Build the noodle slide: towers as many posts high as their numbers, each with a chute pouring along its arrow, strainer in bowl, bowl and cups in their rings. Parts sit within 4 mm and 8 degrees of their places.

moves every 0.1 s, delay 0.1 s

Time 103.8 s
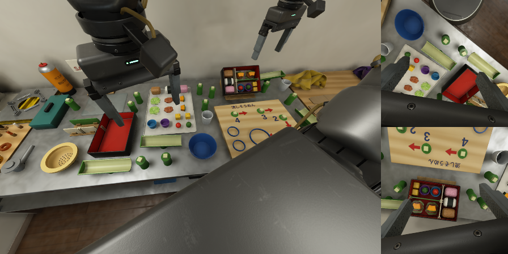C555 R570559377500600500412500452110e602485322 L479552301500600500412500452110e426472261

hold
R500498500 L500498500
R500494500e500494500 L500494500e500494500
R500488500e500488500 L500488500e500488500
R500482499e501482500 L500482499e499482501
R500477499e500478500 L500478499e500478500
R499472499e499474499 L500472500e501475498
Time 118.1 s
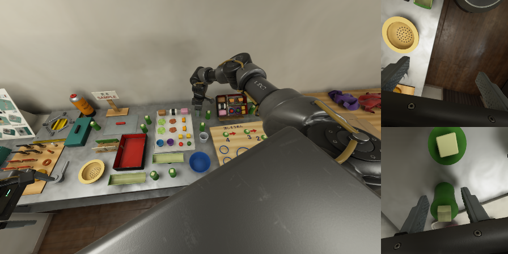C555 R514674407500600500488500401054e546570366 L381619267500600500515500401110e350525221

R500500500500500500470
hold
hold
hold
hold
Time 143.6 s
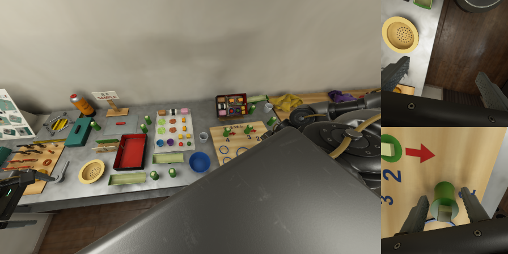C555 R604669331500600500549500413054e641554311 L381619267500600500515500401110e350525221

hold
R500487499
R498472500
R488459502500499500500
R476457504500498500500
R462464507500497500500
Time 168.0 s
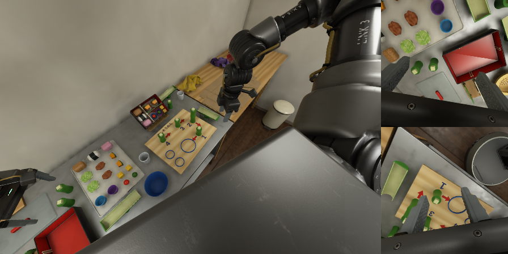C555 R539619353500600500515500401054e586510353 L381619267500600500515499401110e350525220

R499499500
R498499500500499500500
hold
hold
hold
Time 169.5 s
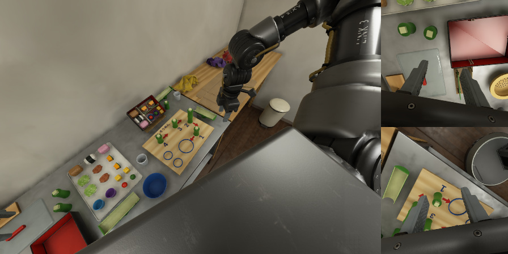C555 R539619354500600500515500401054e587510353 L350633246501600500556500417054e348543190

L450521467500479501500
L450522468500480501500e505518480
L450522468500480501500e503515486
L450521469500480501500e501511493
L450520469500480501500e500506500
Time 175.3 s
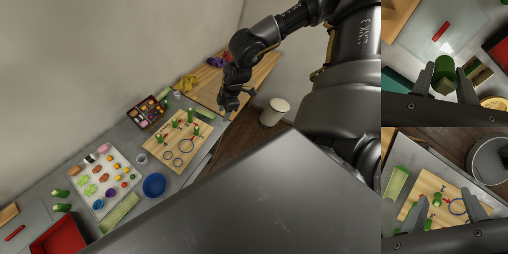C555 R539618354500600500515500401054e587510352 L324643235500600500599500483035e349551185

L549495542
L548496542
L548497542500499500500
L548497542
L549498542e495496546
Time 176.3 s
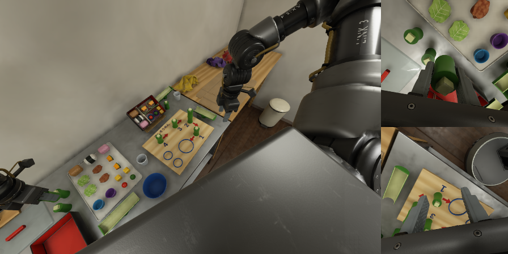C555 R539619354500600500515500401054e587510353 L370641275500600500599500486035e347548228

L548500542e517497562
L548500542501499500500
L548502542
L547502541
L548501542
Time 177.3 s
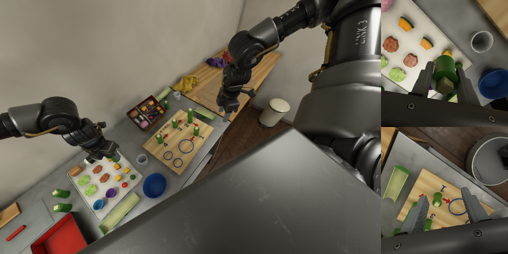C555 R539619354500600500515500401054e587510353 L419642317500600500599500488035e378547282

L547500541500499500500e549504537
L548501542e550505534
L547501541e554504531
L546500540
L538498533
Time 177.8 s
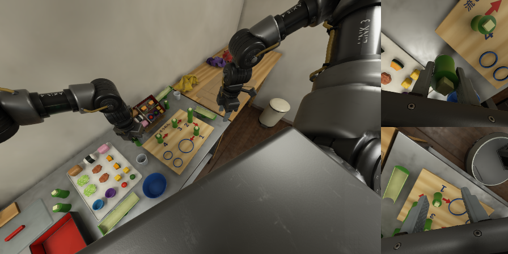C555 R539619354500600500515500401054e587510353 L440642335500600499599500489035e403548298

L528500524501499500500
L515499513
hold
hold
hold
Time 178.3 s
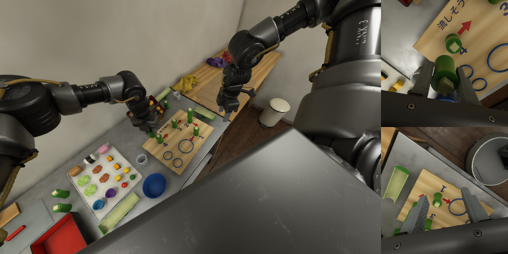C555 R539619354500600500515500401054e587510353 L449642344500600500599500489035e412549301

hold
hold
L506505507
L511510513
L513515515
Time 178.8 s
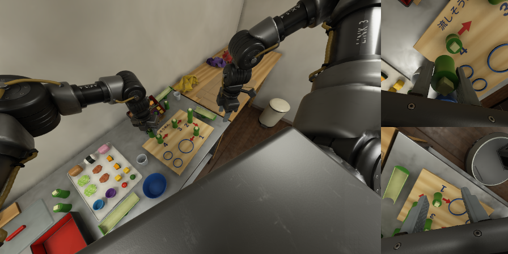C555 R539619354500600500515500401054e587510353 L451643345500600500599500489035e416551303

L510516512
L506517507
L502516503
L500514500
L499512499
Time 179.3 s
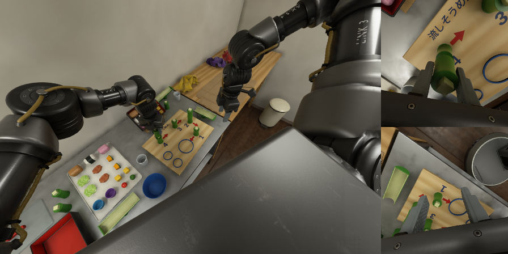C555 R539619354500600500515500401054e587510353 L454651349500600500599500489035e422557304

L500511499
L500509500
L500506501
L500502500
hold
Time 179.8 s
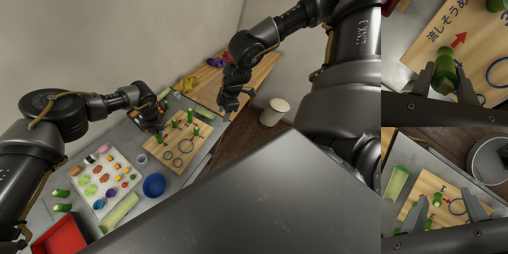C555 R539619354500600500515500401054e587510353 L454656349500600500599500489035e423559304

hold
hold
L500500500500500500519
hold
hold
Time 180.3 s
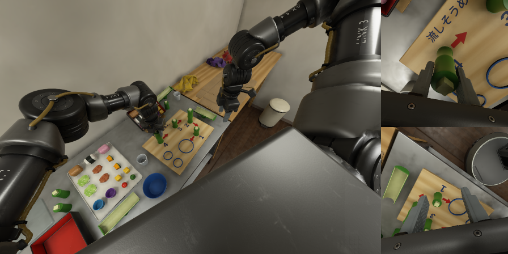C555 R539619354500600500515500401054e587510353 L454656349500600500599500489044e423559304

hold
hold
hold
L500488497
L498476492
L493465480
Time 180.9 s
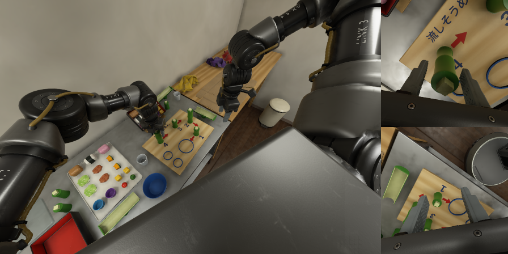C555 R539619354500600500515500401054e587510352 L454651348500600500599500489054e421556303

L487464467
L482464459e454465485
L478468455e456463482
L474472453e457468479
L473475454e458476477
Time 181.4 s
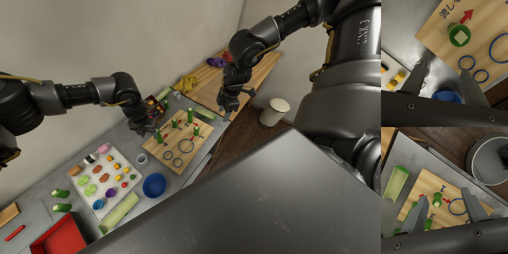C555 R539619354500600500515500401054e587510353 L447636332500600501599500489054e401541297

L470478454
L467480454
L465483455
L463484456e463475465
L462487457e464473462
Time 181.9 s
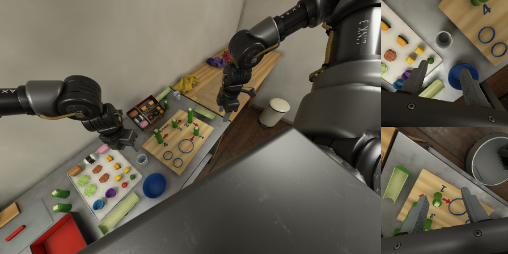C555 R539619354500600500515500401054e587510353 L432627311500600501599500489054e381532282

L461487458
L460489458
L458491460
L456493461
L456494462e468496445
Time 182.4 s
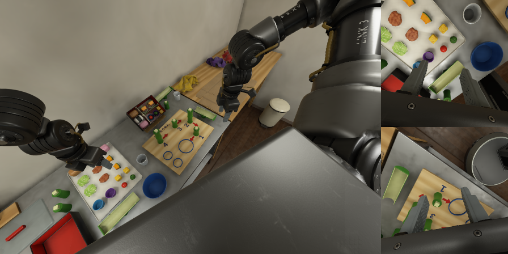C555 R539619354500600500515500401054e587510353 L412621291500600500599500489054e363526260

L455494462
L455495463
L455497465
L456498467
L463499473
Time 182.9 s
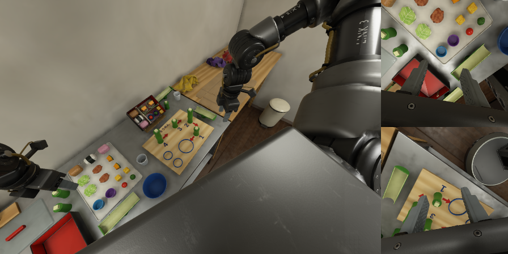C555 R539619354500600500515500401054e587510353 L390619274500600500599500489054e350528230

L473499480
L486500490
L495499497
hold
hold
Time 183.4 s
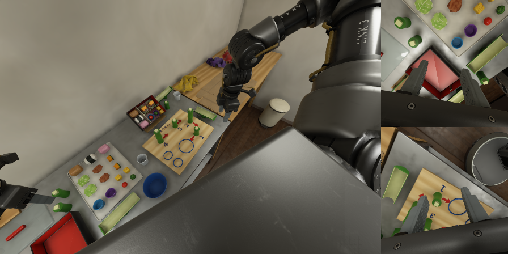C555 R539619354500600500515500401054e587510353 L381619267500600500599500489054e348530220

hold
hold
R501499500
R504498502
R508497504501501500500
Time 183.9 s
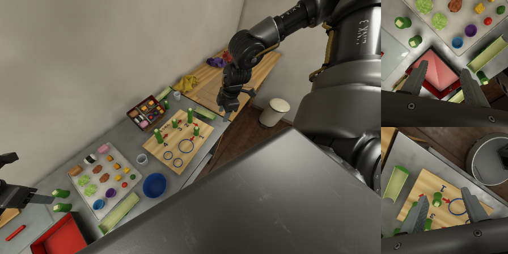C555 R539619354500600500515500401054e588510353 L381619267500600500599500489054e348530220

R512496506502502500500
R514494507503502499500e511494492
R517493507503503499500e512492490 Le501497500
R519492508503503499500e515492488
R522492508502503500500e521493485
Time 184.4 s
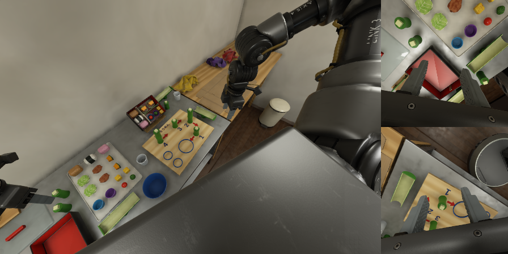C555 R546616357501600504512503401054e594508348 L381619267500600500599500489054e348530220

R525492508502504500500 L500500500
R528492507503504500500
R529492505503504500500e527499481
R530493503503504500500e527499479
R529494501502504501500e527501478
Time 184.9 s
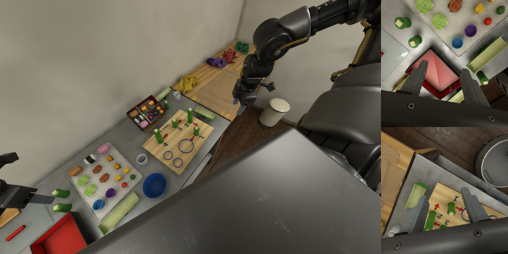C555 R558612360501600508506508400054e607507339 L381619267500600500599500489054e348530220

R528497499501504501500e530506478
R527499498500504502500e530509478
R525502495500504503500e529515478
R521505493500503504500e529517478
R518508490499501504500e529522479
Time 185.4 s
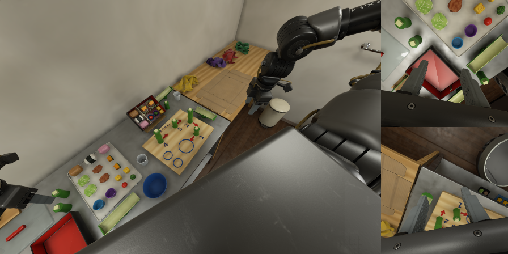C555 R571612359497600509499509400054e622513328 L381619267500600500599500489054e348530220

R513510489498500505500e526525482
R507513488498499506500e525529483
R502515488498498506500e521531487
R496517487497496507500e518535490
R491518487496494507500e516537494
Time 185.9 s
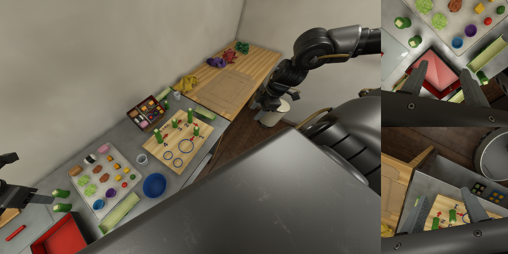C555 R575618354488599506499506400054e633527320 L381619267500600500599500489054e348530220

R486518487497492508500e510539497
R480518488497490507500e507539503
R476517488497488507500e501538508
R472515489498487507500e496536512
R470513490498485507500e493534515
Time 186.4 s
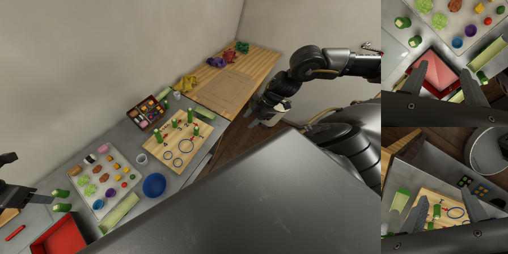C555 R567626347475597497515501401054e636545322 L381618267500600500599500489054e348529220

R468511491499484506500e490531517
R469509492500483505500e486526520 Le500500499
R469506494501482504500e484522522
R469503495502480503500e481516525
R471501496502480502500e477510528
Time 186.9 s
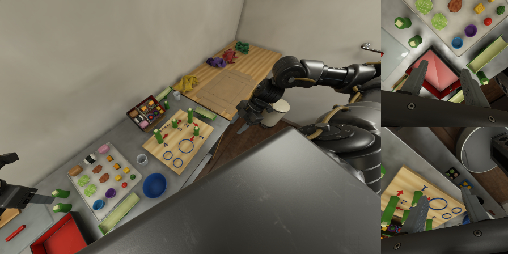C555 R552631344468594489542503409054e629558332 L381619267500600500599500489054e348530220

R474499498503481501500e477505526
R477497499504481500500e476501526
R481496500504481499500e475499525
R485495502505481498500e475494524
R488494504505482497500e476489522
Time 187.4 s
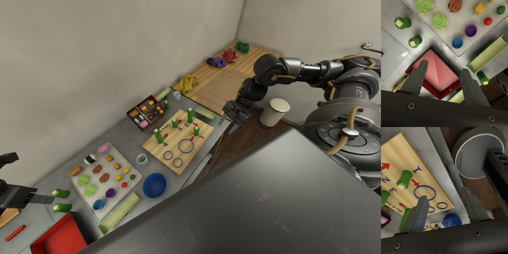C555 R541630343473595484568508427054e617558344 L381619267500600500599500489054e348529220

R490493506506483496500e476484521
R493492507506484495500e477483520
R495491507506485495500e479481517
R498491508506486495500e480481512
R500491509506488494500e481479512
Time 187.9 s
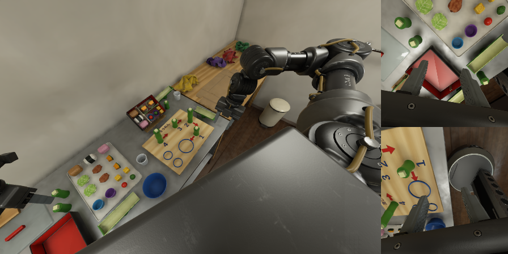C555 R537626347484598488587508452054e607550353 L381619267500600500599500489054e349530220

R502491510506489494500e483479509
R502489510506490495500e486479507
R503491509505492495500e486482505
R503491508505493495500e488484505
R504493507504494495500e489485504
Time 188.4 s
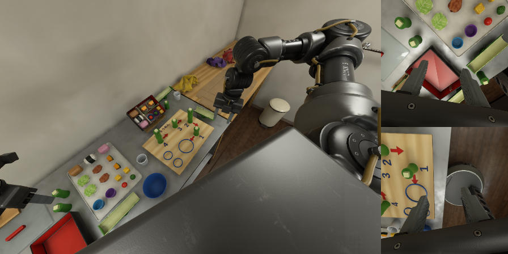C555 R538622351494600495594504466054e600540356 L381619267500600500599500489054e349530220

R503493507503495496500e492488503
R503495506503496497500e494488501
R502496504502497498500
R502497502
R501498501501499499500
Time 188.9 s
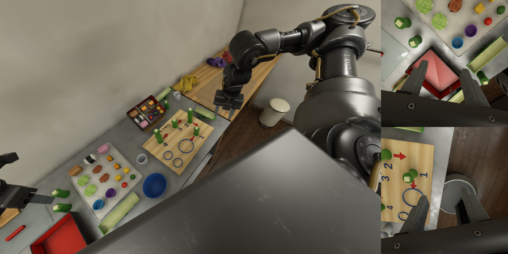C555 R539619354499600499596500473054e597535357 L381618267500600500599500489054e349529220

hold
R500500500
hold
hold
hold
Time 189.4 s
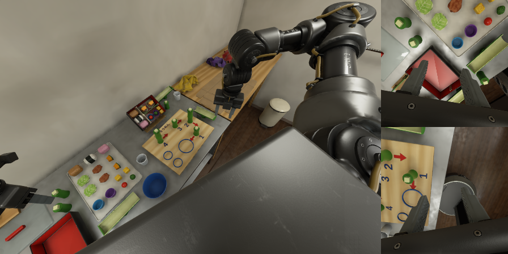C555 R539619354500600500596500474054e597535357 L381618267500600500599500489054e349529220

R488504496500500500520e485492506
R474509491e466484512
R459514486e448482518
R450516484
R445518482
R445518482
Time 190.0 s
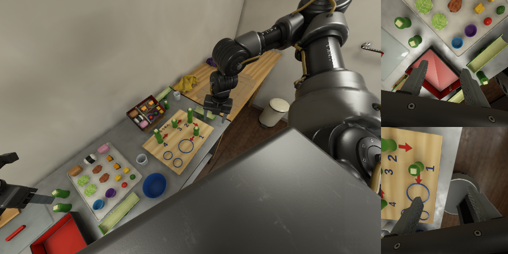C555 R523624349501600500596499474074e573531364 L381619267500600500599500489054e349530220

R446519481
R446519481e434511505
R446519481e435512500
R446518482e439513496
R446518482e442516493
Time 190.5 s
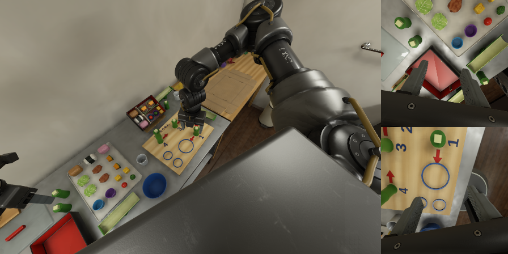C555 R494634339501600500596499474074e540537366 L381619267500600500599500489054e349529220

R446518482500501501500e442516488
R446518482
R446519482
R446518482
R445518482
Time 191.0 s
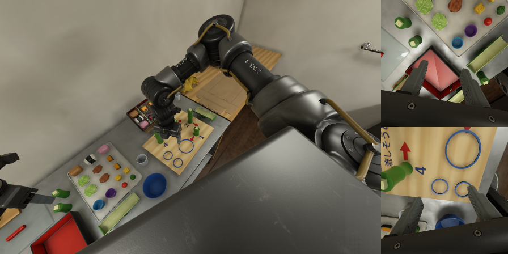C555 R471643332500600500596500473074e513546359 L381619267500600500599500489054e348530220

R446518482
R446519482e453517470
R447518482
R449517483
R457514486
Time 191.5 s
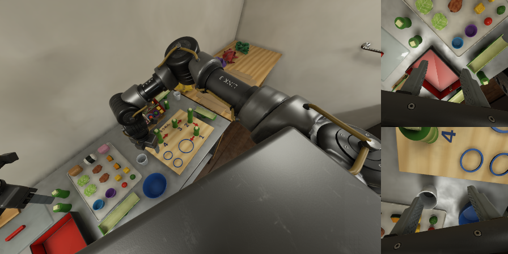C555 R444651323500600500596500473074e491554344 L381618267500600500599500489054e349529220

R469511490
R484506495
hold
R500500501
hold
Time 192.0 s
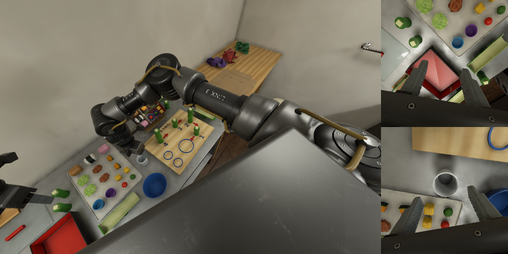C555 R434655319500600500596500473074e484557337 L381618267500600500599500489054e349529220

hold
R501512499
R502524499
R503535499
R502536501
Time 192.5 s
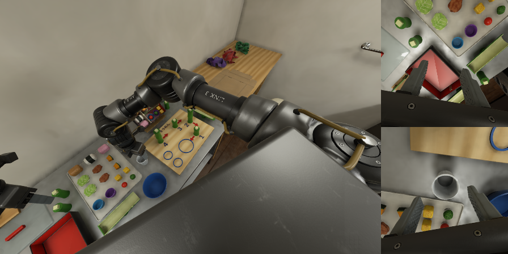C555 R434661319500600500596500473074e484563336 L381618267500600500599500489054e349529220

R501531501500499500500
R500522500
R500512499
hold
hold
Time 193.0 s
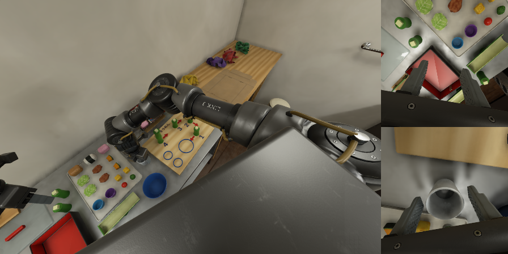C555 R434673319500600500596500473074e484570334 L381618267500600500599500489054e349529220

R500499501500500500475
hold
hold
hold
hold
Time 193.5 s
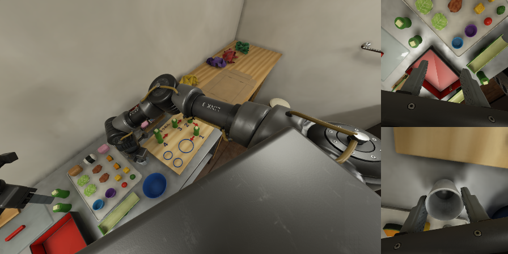C555 R434672319500600500596500473054e483570334 L381618267500600500599500489054e349529220

hold
R501486499500500501493
R503471499500500500504
R509454500
R519449500
R533453499
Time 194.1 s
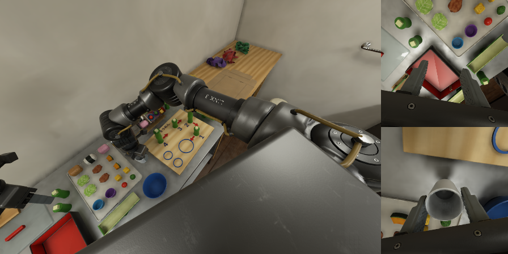C555 R439655319500600500596500474054e487560340 L381618267500600500599500489054e349529220

R546464499
R556481498e536484531 Le500500501
R560495498e537494528
R561508497e535506524
R557516497e535513522
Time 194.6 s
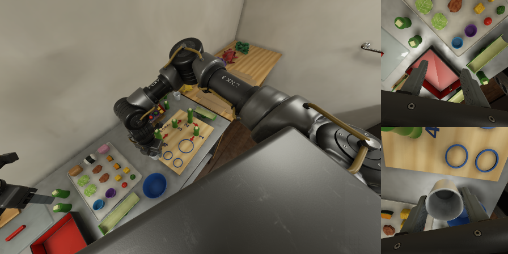C555 R462650318499600500596501473054e503554353 L381619267500600500599500489054e348530220

R545520497e525516514
R530519498e516514508
R515513499
R505505500
hold
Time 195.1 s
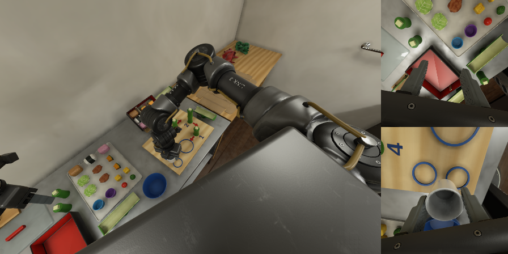C555 R476657317500600500596500473054e511559357 L381619267500600500599500489054e348530220

hold
hold
R509504498
R518508496
R521513495
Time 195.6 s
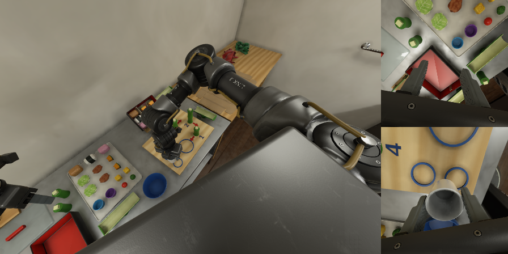C555 R479658317500600500596500474054e512561358 L381619267500600500599500489054e349530220

R517514496
R510516498
R504516499
R500515500
R500512500
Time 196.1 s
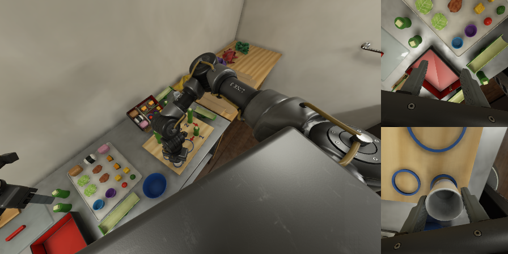C555 R483666316500600500596500474054e515568358 L381619267500600500599500489054e348530220

R500507500
hold
hold
hold
hold
R500501500500500500519
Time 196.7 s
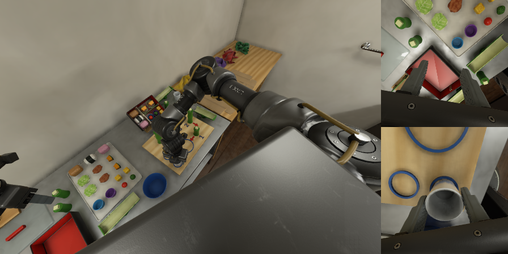C555 R483667316500600500596500474054e515569358 L381619267500600500599500489054e348530220

hold
hold
hold
hold
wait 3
R500488499500500501500
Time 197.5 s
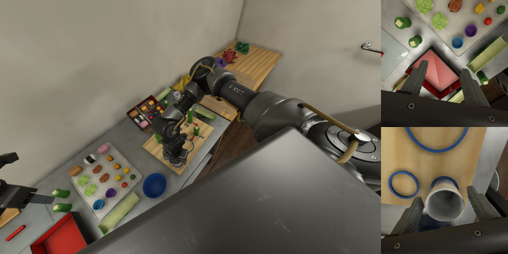C555 R483668316500600500596500474073e515569358 L381619267500600500599500489054e348530220

R498476495
R492470482501500503500
R486473467501500504460
R481480455501500505500e456488476
R479487450501500504500e450493469
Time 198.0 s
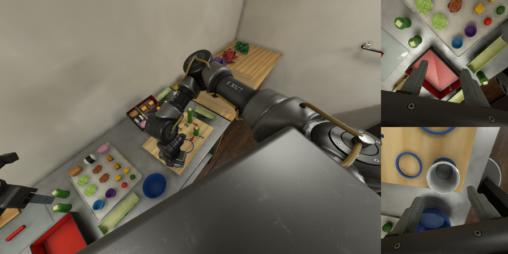C555 R477656303494600501596506473059e505562354 L381619267500600500599500489054e348530220

R479493449501500504500
R480496451501500504500
R485498460501500504500
R489499471501500503500
R494500485
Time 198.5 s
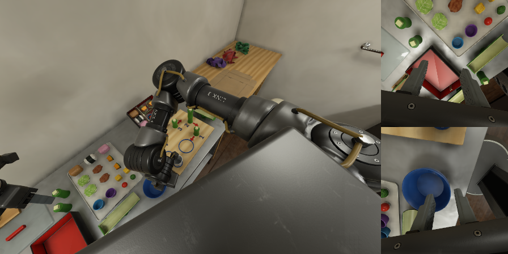C555 R470654284489599503596512474033e485563338 L381619267500600500599500489054e349530221

hold
R500500500
hold
hold
R500513500
